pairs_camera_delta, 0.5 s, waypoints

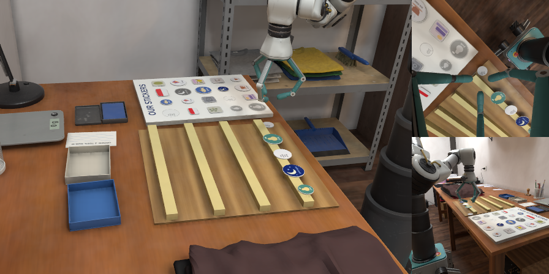R 176 -90 1309, -6 86 50, 48 47 -75, 37, tips 0 -25 167, 22 12 168, -21 12 168. Base. Camera 636, 6 -86 -50

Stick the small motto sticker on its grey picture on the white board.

position x=+5 y=+3 z=-4 rotation rx=+0.1 ry=+0.1 rz=-0.2 grip=+1 thumb thumb_x=+0 thumb_y=-1 thumb_z=+1 index index_x=+1 index_y=+0 index_z=+1 middle middle_x=-1 middle_y=+1 middle_z=+1 | base forward=+0 left=+0 turn_left=+0.0
